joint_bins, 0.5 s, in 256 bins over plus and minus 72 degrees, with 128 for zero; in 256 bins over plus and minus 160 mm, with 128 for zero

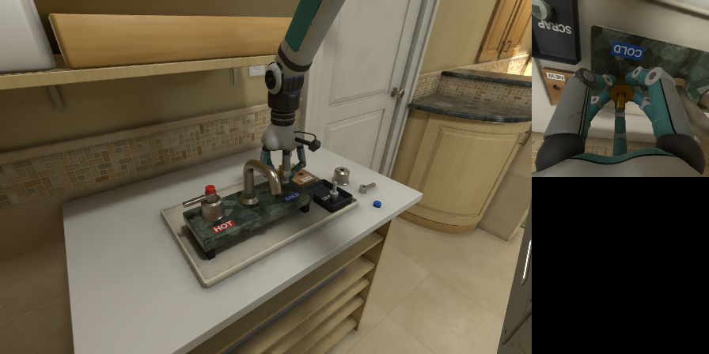R joints 12 51 94 0 35 -50, 615 -121 111, 1 0 -100, 79 61 1, 29, tips 0 -24 145, 26 -9 146, 14 19 145, -12 16 146, -19 -7 146. Torso joints 861. Base. Camera 205 346 469, 61 -61 -51, -71 -71 0

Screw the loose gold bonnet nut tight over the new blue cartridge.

128 128 128 126 129 230 22 128 128 128 128 128 128 128 128 128 128 128 128 128 128 128 128 128 128 128
